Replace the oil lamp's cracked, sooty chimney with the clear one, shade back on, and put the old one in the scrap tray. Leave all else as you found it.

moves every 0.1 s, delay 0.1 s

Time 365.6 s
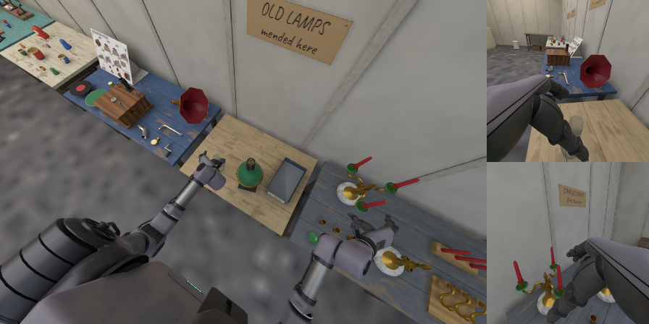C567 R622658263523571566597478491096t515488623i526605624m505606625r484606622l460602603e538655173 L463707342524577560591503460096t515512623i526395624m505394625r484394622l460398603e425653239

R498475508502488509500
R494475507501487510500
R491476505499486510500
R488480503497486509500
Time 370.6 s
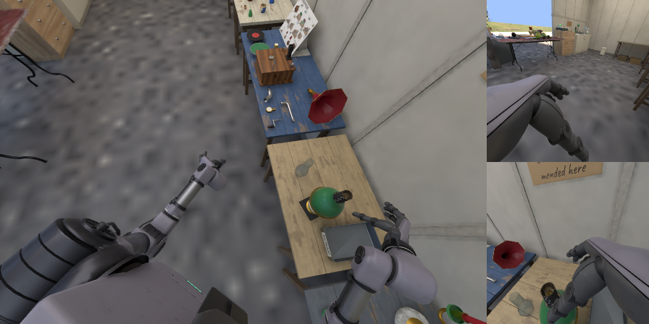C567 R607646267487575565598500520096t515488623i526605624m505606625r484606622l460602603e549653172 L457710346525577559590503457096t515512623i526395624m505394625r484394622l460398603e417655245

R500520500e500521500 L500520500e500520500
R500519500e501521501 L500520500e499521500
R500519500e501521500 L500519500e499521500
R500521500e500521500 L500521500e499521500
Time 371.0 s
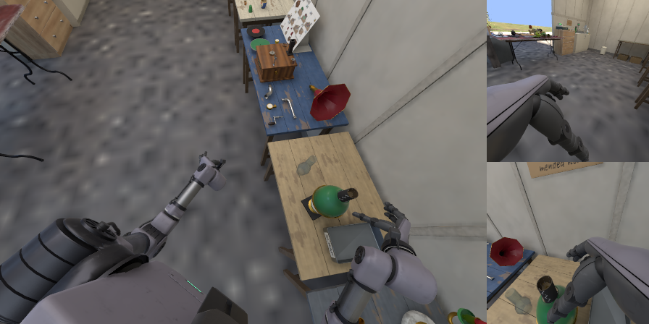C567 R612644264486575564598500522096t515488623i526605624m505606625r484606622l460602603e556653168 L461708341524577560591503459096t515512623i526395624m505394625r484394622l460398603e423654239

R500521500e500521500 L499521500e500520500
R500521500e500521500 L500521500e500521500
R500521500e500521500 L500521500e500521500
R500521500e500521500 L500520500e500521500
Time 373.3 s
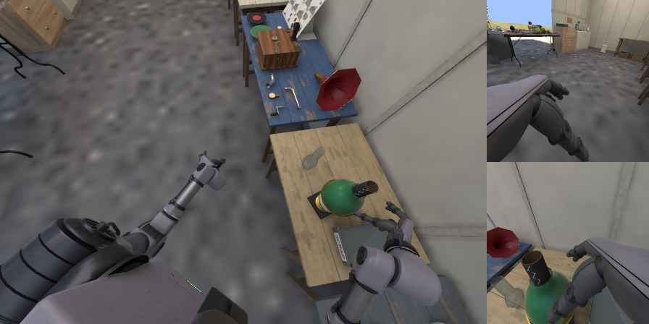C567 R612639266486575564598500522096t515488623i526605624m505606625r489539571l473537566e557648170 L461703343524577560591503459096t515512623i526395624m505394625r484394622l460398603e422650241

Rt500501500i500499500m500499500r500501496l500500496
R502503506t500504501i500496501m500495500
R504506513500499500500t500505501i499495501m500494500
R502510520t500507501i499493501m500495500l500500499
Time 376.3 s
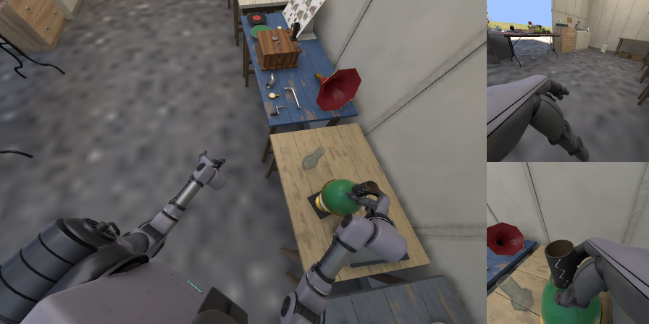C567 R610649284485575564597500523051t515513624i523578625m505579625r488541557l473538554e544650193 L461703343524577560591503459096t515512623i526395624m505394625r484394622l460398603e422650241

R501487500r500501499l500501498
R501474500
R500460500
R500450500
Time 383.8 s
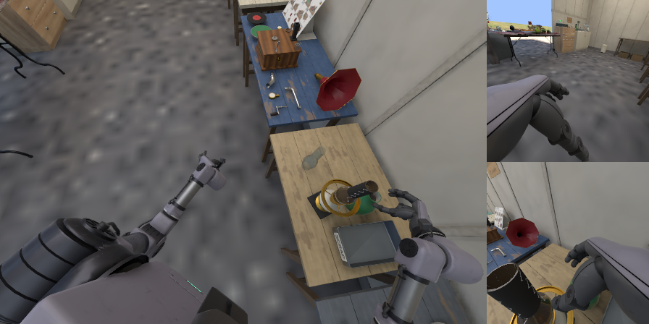C567 R626642274464576554583500556070t515504624i524589626m505589626r489540566l473538559e583635168 L461703343524577559591503459096t515512623i526395624m505394625r484394622l460398603e422650241

R483486491500494501500
R490492496
hold
R499500500500499500500
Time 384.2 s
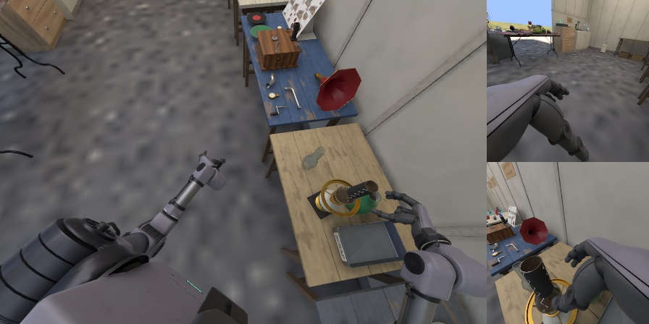C567 R621638272460576552580501560070t515504624i524589626m505589626r489540566l473538559e585632163 L461703343524577560591503459096t515512623i526395624m505394625r484394622l460398603e422650241

hold
hold
R498503504
R494507508t500501500
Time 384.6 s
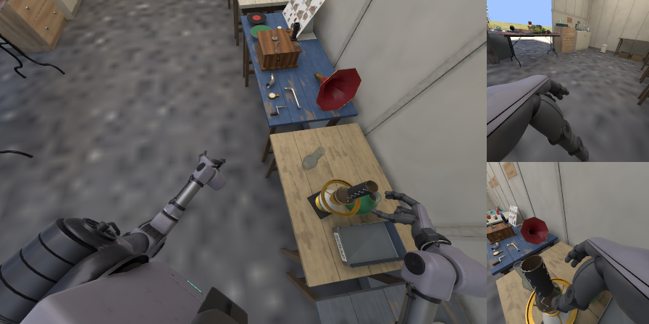C567 R621639272460576551580501560070t515504624i524589626m505589626r489540566l473538559e586632162 L461703343524577560591503459096t515512623i526395624m505394625r484394622l460398603e422650241

R490511513
R488514516m500499500
R487516518t500503500i500497500m500497500
R486516518t500505500i500498500m500498499
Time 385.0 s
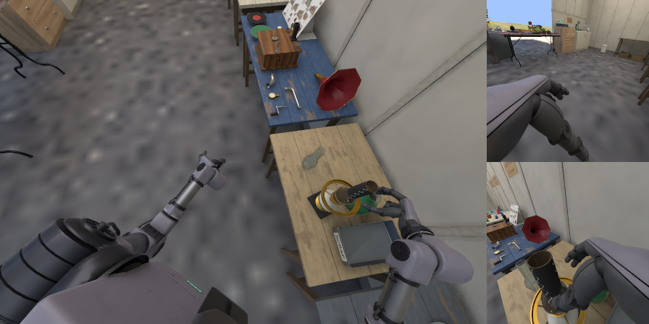C567 R616645279460576552580501561068t515505624i524588626m505588626r489540566l473538559e575641174 L461703343524577560591503459096t515512623i526395624m505394625r484394622l460398603e422650241

R488513516t500501500i500501500
R491510512t500502500i500498500m500497500
R495506507t500502500i500499500m500499500
Rt500511500i500495500m500496500r500500499l500500499
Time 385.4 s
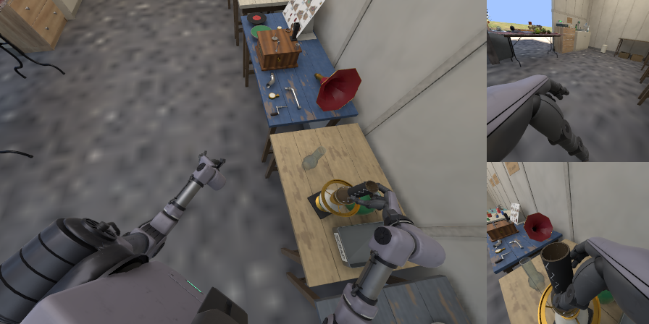C567 R612649284460576552580501561063t515508624i524587626m505585625r489540566l473538559e568645181 L461703343524577560591503459096t515512623i526395624m505394625r484394622l460398603e422650241

Rt500502500i500499500m500498500r500500501l500500501
Rt500501500r500500501
Rt500506500i500496500m500495500r500500499l500500499
Rt501515498i499492499m500492499r500500497l500500497
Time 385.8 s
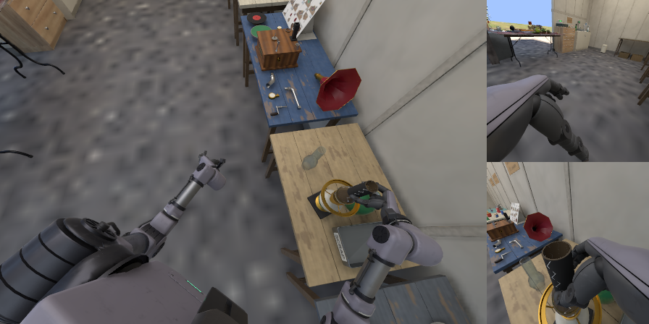C567 R611649284460576551580501560054t515514624i524584626m505582625r489540566l473538559e567645182 L461703343524577560591503459096t515512623i526395624m505394625r484394622l460398603e422650241

Rt499500500i500499500m500499500r500500501l500499500
Rt499494500i500499500m500499500r500500501
Ri500497500m500496500l500500502
Ri499492500m500492500
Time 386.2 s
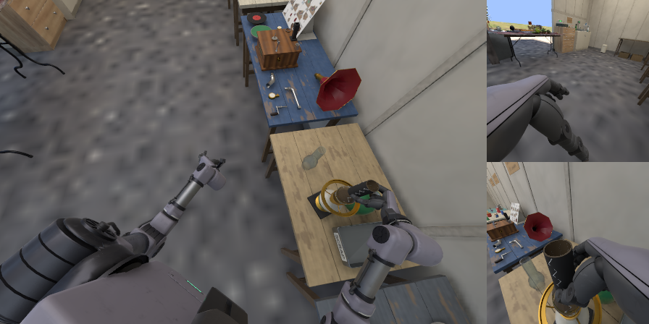C567 R611649284460576551580501560049t515514624i523579625m505577625r489540566l473537559e567645182 L461703343524577560591503459096t515512623i526395624m505394625r484394622l460398603e422650241

Ri499490500m500490500
Ri499490500m500496500
Ri500495500m500496500
Rt501502500i500499500m500499500
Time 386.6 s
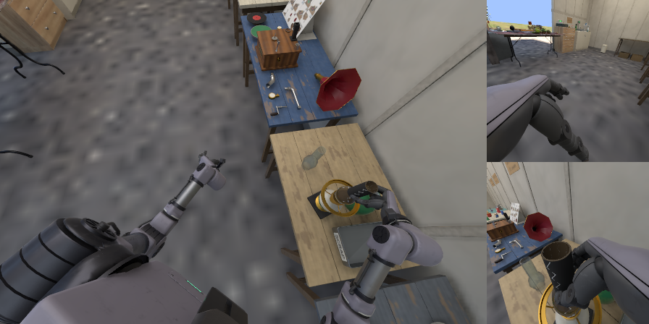C567 R611649284460576552580501560041t514513624i522569626m505569625r489540566l473538560e567645182 L461703343524577560591503459096t515512623i526395624m505394625r484394622l460398603e422650241

Rt501512499i500497499m500496499r500500499l500500499
Rt501520497i499493498m500493497r500500497l500500497
Rt501522496i499490497m500490496
Ri499489497r500500497l500500497
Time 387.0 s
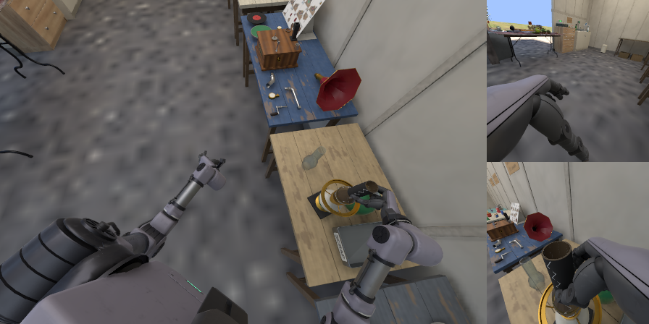C567 R611649284460576551580501560037t515516624i522569625m505568625r489540564l473538558e567645182 L461703343524577560591503459096t515512623i526395624m505394625r484394622l460398603e422650241

Rt502522496i499488497m500489497r500500497
Rl500500498
Rr500500497l500500498
hold
Rm500489496r500501497l500501498
R500493500
R500484500
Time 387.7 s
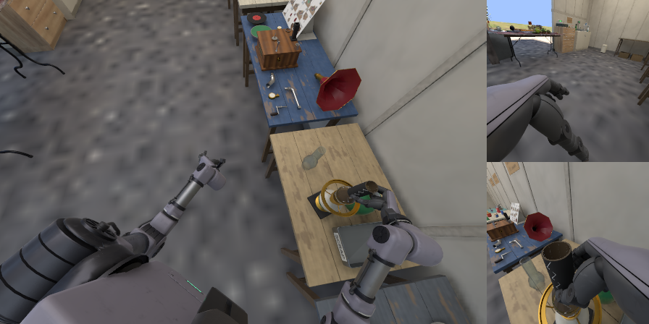C567 R611649284460576551580501560036t514516624i522568625m505568625r488540558l473538553e567645182 L461703343524577560591503459096t515512623i526395624m505394625r484394622l460398603e422650241

R503474497499499498500r500501499l500501498
R506469493497496496500
R510476487495493492500
R513487482494491489500r500501499l500501500
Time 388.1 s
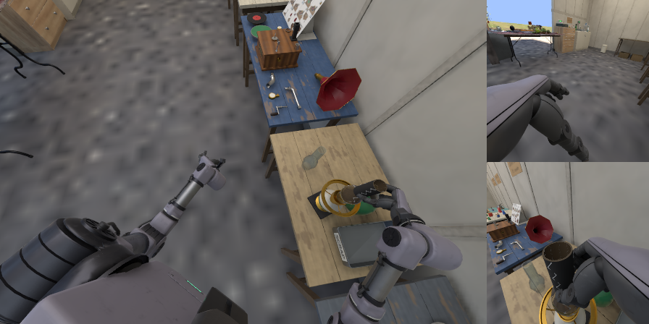C567 R613638282462579548577499563036t514516624i522568625m505568625r488542556l472539551e576641181 L461703343524577560591503459096t515512623i526395624m505394625r484394622l460398603e422650241

R514496479493489488500
R514500478493489488500
R515500479493489487500
R515500479493489487500
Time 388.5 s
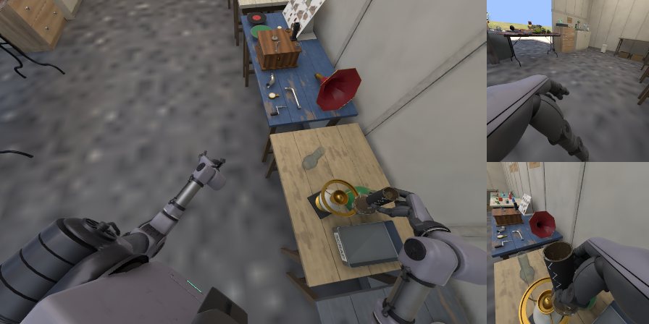C567 R620637272471590534566493575036t514516624i522568625m505568625r488543556l472540551e585634172 L461703343524577559591503459096t515512623i526395624m505394625r484394622l460398603e422650241

R514501480493490488500
R513501480493490488500
R513501479493489488500
R514502479493489488500
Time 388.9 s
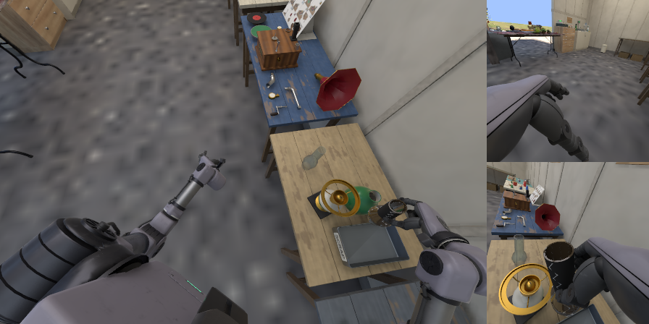C567 R626638263484597520551490585036t514516624i522568625m505568625r488543556l472540551e592626162 L461703343524577559591503459096t515512623i526395624m505394625r484394622l460398603e422650241

R514503479493490487500
R513505480493490487500
R512508481493490488500
R511511481493490488500
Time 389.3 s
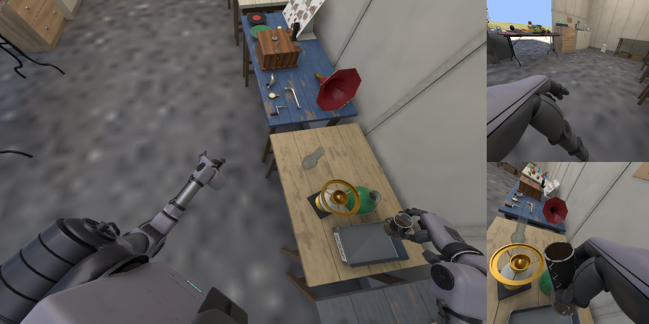C567 R632639255499599510537491592036t514516624i522568625m505568625r488543556l472540551e596619154 L461703343524577559591503459096t515512623i526395624m505394625r484394622l460398603e422650241

R511515481493489487500
R511519482493489487500
R510526484493490488500
R508532486493490488500
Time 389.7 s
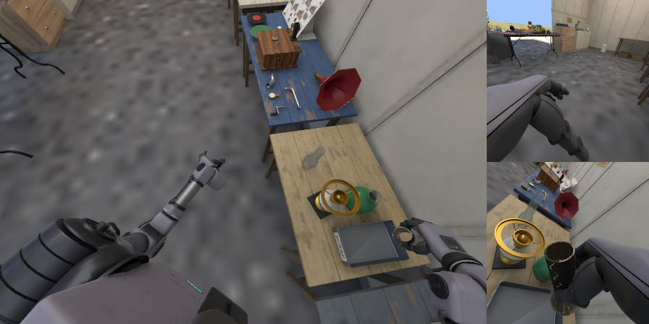C567 R638647245519598500519496598036t514516624i522568625m505567625r488543556l472540551e596615146 L461703343524577559591503459096t515512623i526395624m505394625r484394622l460398603e422650241

R505539488493490488500
R505547489493490488500
R504549491493491488500
R503548492494492489500
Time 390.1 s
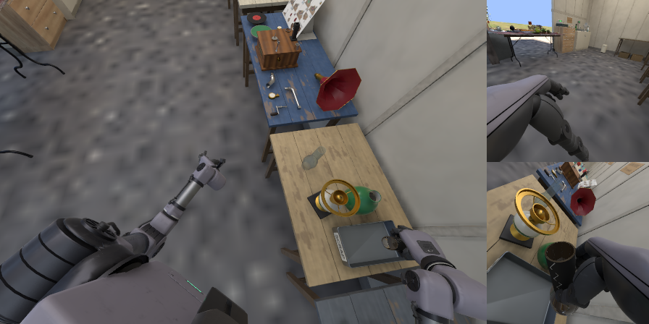C567 R642665240537593494504505600036t514516624i522568625m505568625r488543556l472540551e584628149 L461703343524577560591503459096t515512623i526395624m505394625r484394622l460398603e422650241

R502537495496493492500
R502525496497495494500
R502513497498497496500
R500505499
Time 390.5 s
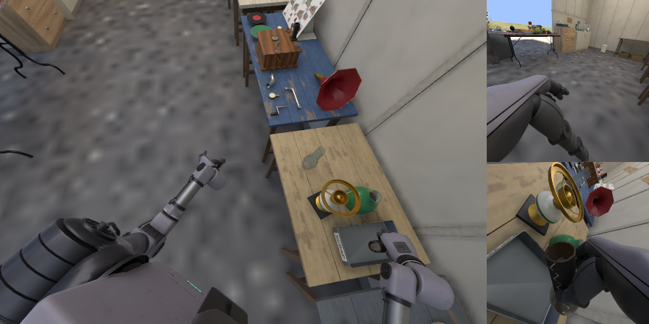C567 R643679238547588493495511599036t514516624i522568625m505568625r488543556l472540551e577634151 L461703343524577560591503459096t515512623i526395624m505394625r484394622l460398603e422650241

hold
hold
hold
hold
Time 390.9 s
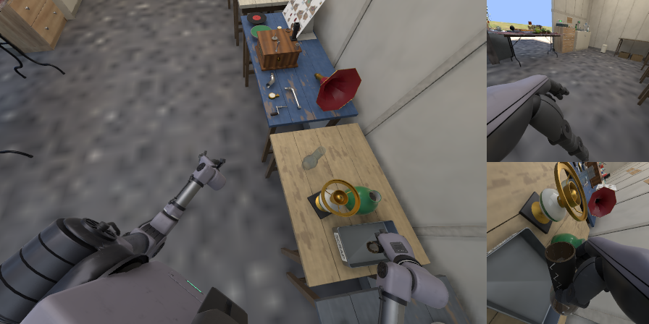C567 R643680237548588493495511599036t514516624i522568625m505568625r488543556l472540551e577634151 L461703343524577560591503459096t515512623i526395624m505394625r484394622l460398603e422650241

R501509500
R502519500500500499500
R502529501
R502534501500500499500
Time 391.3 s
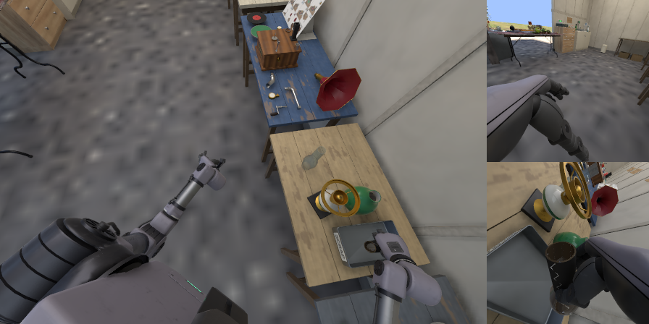C567 R644688237548587493495511599036t514516624i522568625m505568625r488543556l472540551e573637154 L461703343524577560591503459096t515512623i526395624m505394625r484394622l460398603e422650241

R502532501
R501526500
R501522500
R500520500
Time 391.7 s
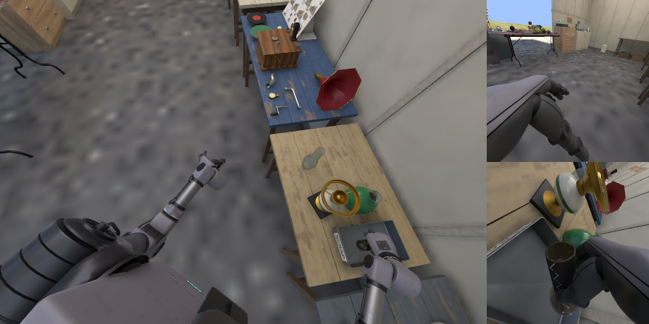C567 R644700238549587493495511599036t514516624i522568625m505568625r488543556l472540551e569641160 L461703343524577560591503459096t515512623i526395624m505394625r484394622l460398603e422650241

R500520500
R500520500
R499517500
R500514500
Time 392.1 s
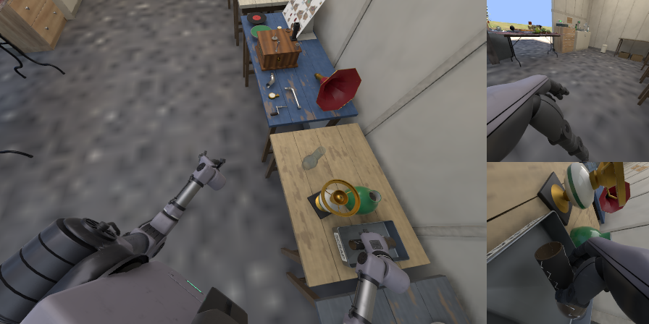C567 R644708238549587493495511599036t515516624i522568625m505567624r488543556l472540551e567643164 L461703343524577560591503459096t515512623i526395624m505394625r484394622l460398603e422650241

R500513500
R500512500t502518497i499492498m500492498
R499507500t501506499i500497499m500497499
Rt500500499i500501500m500501500
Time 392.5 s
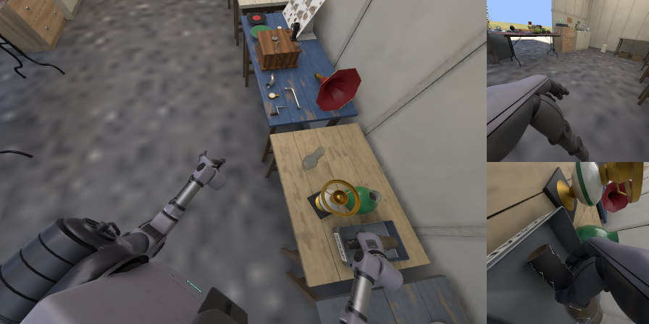C567 R644712238549587493495511599037t514515624i522568625m505567624r488543556l472540551e567644166 L461703343524577560591503459096t515512623i526395624m505394625r484394622l460398603e422650241

Rt500501500
R500502499t500501500i500501500m500501500
Rt501500500i500501500m500501500
Rt501498500i500503500m500503500
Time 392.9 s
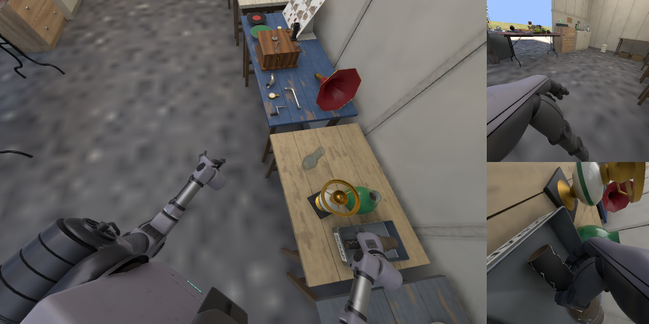C567 R644713238549587493495511599041t514513624i522569625m505569624r488543556l472540551e566644166 L461703343524577560591503459096t515512623i526395624m505394625r484394622l460398603e422650241

Rt501495500i501508500m500509501r500499503l500499502
Rt500497500i501509500m500510501r500499505l501498505
Rt500499500r500499505l501498506
Rt500502500m500502500r500499506
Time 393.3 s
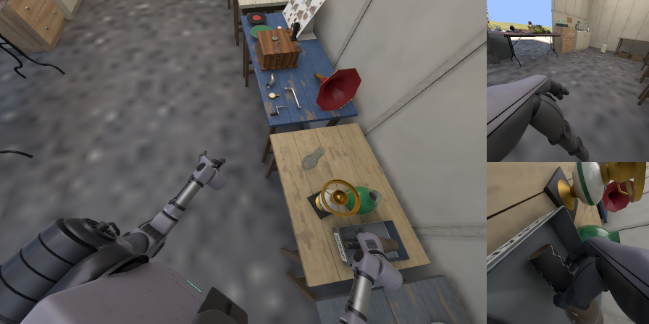C567 R644713238549587493495511599054t515509624i523578625m505579625r488542560l473538556e567644166 L461703343524577560591503459096t515512623i526395624m505394625r484394622l460398603e422650241

Rt500503500r500499505l500500503
Rt500503500r500499504l500500502
hold
hold
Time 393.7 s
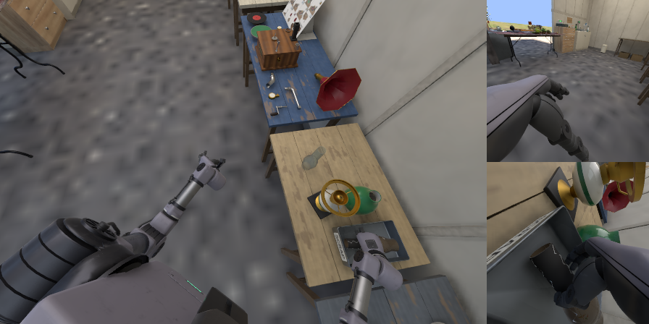C567 R644713238549587493495511599052t515512624i523579625m505579625r489540565l473538559e567644166 L461703343524577560591503459096t515512623i526395624m505394625r484394622l460398603e422650241

hold
R500490500t500497500i500504500m500504500
R500478500500501501500t500493500i501508500m500508500
R500464501501501502500t500492500i501509500m500509500
R500456504501502503500
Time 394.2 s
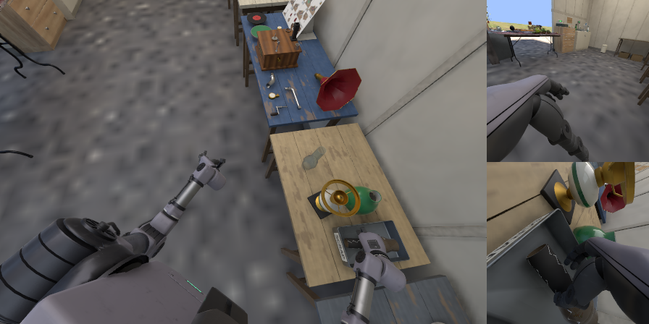C567 R644706238548587492496511599062t515508624i524585625m505585625r489540566l473538559e568642162 L461703343524577560591503459096t515512623i526395624m505394625r484394622l460398603e422650241

R500453515502504506500m500503500
R499455527504506509500
R497462537506507512500
R496469542506508513500
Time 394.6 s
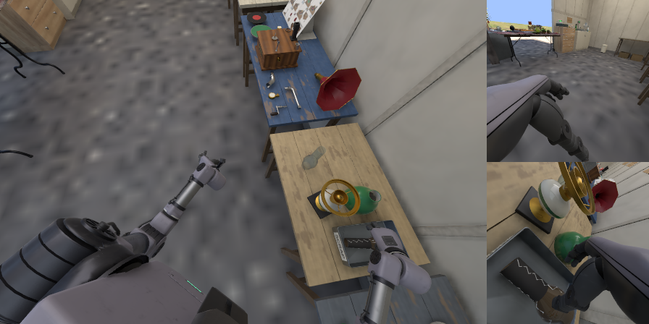C567 R644689244541591493500507600070t515504624i524589625m505589625r489540566l473538559e573640163 L461703343524577560591503459096t515512623i526395624m505394625r484394622l460398603e422650241

R496471546506509514500
R497472547506509514500
R497472547506509514500
R496473546506509514500
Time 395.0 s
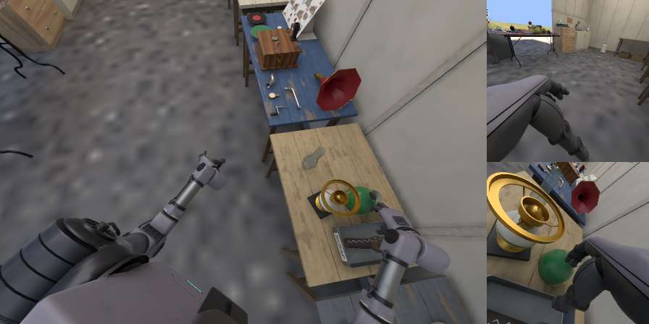C567 R641676263521598498513499599070t515504624i524589625m505589625r489540566l473538559e577640180 L461703343524577560591503459096t515512623i526395624m505394625r484394622l460398603e422650241

R493476546506510515500
R491480546507510515500
R489485544507509514500
R488489543507509514500
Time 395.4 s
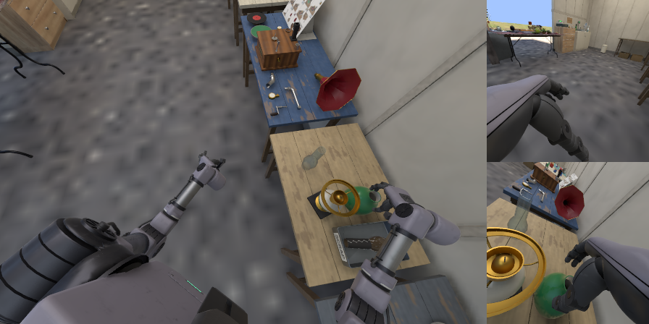C567 R637665286496600507529494595070t515504624i524589625m505589625r489540566l473538559e578635204 L461703343524576560591503459096t515512623i526395624m505394625r484394622l460398603e422650241

R485494541506510514500
R482499540506510514500
R480505539507509514500
R478509537507509514500
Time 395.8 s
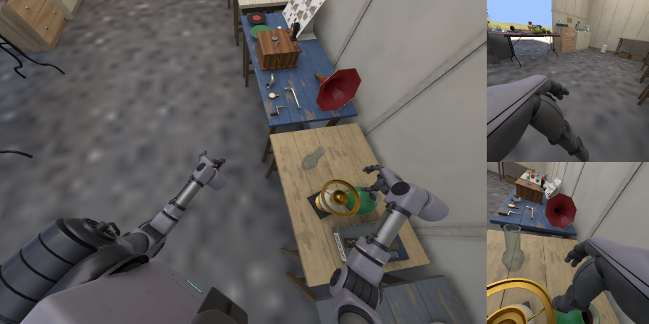C567 R629663304477596518544494590070t515504624i524589625m505589625r489540566l473538559e575632217 L461703343524577560591503459096t515512623i526395624m505394625r484394622l460398603e422650241

R475514536506510514500
R474518534506509514500
R472522532507509514500
R474523527506508512500
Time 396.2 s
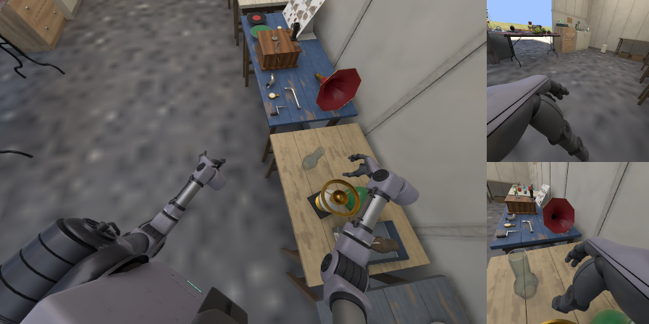C567 R619668319462588529555497583070t515504624i524589625m505589625r489540566l473538559e570631224 L461703343524577560591503459096t515512623i526395624m505394625r484394622l460398603e422650241

R478520521504507509500
R486512514503505506500
R493506507
hold
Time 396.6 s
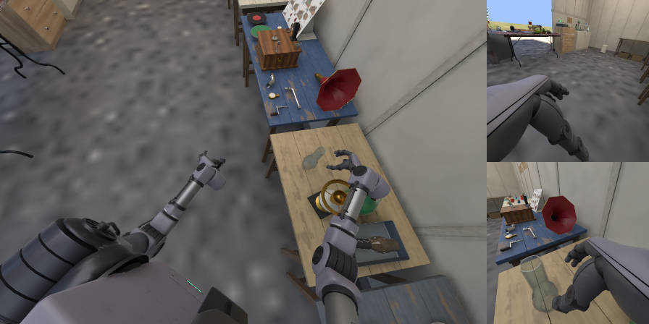C567 R609676329452579540564500577070t515504624i524589625m505589625r489540566l473538559e565630228 L461703343524577560591503459096t515512623i526395624m505394625r484394622l460398603e422650241

hold
hold
R496504503
R491509507t500501500
